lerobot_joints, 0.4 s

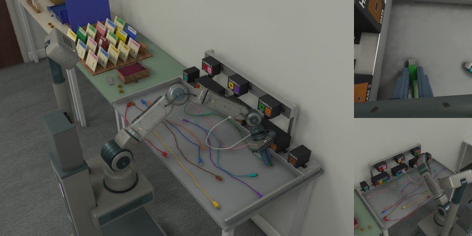R joints -3 53 -45 74 13 45 48, 654 -341 15, 9 -50 -86, -98 -19 1, 13. Torso joints 330. Base. Camera -367 -1210 1279, 41 67 -62, 84 -54 -2
{"j1.pos": -2.7, "j2.pos": 52.6, "j3.pos": -45.1, "j4.pos": 74.0, "j5.pos": 12.9, "j6.pos": 45.5, "j7.pos": 48.4, "grip.pos": 12, "t1.pos": 330.4, "forward.pos": 0.0, "left.pos": 0.0, "turn_left.pos": 0.0}

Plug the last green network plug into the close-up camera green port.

{"j1.pos": -2.7, "j2.pos": 52.5, "j3.pos": -45.2, "j4.pos": 74.0, "j5.pos": 12.7, "j6.pos": 45.9, "j7.pos": 48.3, "grip.pos": 0, "t1.pos": 330.1, "forward.pos": 0.0, "left.pos": 0.0, "turn_left.pos": 0.0}
